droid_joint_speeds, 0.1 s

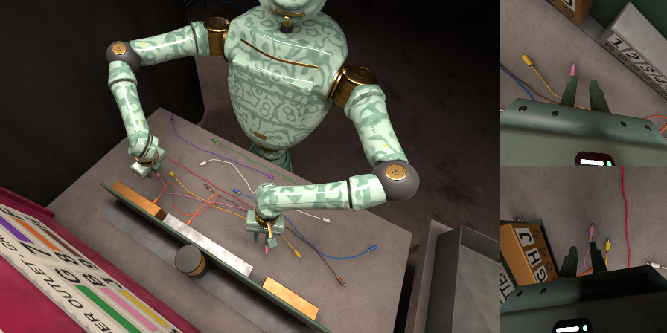R joints 98 39 -115 94 -126 94 -61, 493 -273 89, 0 -25 -97, -100 1 -1, 24. L joints 99 37 -117 104 -133 78 -105, 502 201 86, 26 11 -96, 39 -92 0, 24. Torso joints 372. Base. Camera 692 236 842, -47 -23 -85, -50 86 4

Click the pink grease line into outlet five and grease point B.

[-0.05, 0.14, 0.05, 0.02, 0.02, 0.13, 0.49, 0.79, 0.00, 0.14, -0.04, 0.04, -0.02, -0.06, -0.06, 0.79, 0.000, 0.000, 0.000, 0.00]
